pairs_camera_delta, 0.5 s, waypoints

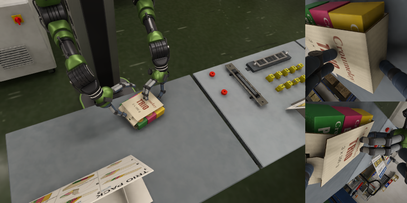R -111 -8 904, 76 9 65, 25 -95 -17, 123, tips 0 -72 145, 12 68 147, -12 68 146. L -4 -18 990, -36 92 17, 70 15 70, 63, tips 0 43 146, 12 -35 146, -12 -40 146. Base. Camera 857, 8 -57 -82

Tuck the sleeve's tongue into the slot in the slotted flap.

R: position x=+2 y=+1 z=+3 rotation rx=+0.6 ry=+0.1 rz=-0.4 grip=-1 thumb thumb_x=+0 thumb_y=+1 thumb_z=+0 index index_x=+0 index_y=+0 index_z=+0 middle middle_x=+0 middle_y=-1 middle_z=+1 | L: position x=-1 y=+4 z=+4 rotation rx=+0.7 ry=+0.5 rz=-1.1 grip=-5 thumb thumb_x=+0 thumb_y=-3 thumb_z=+0 index index_x=+0 index_y=+3 index_z=+0 middle middle_x=+0 middle_y=+0 middle_z=+0 | base forward=+0 left=+0 turn_left=+0.0
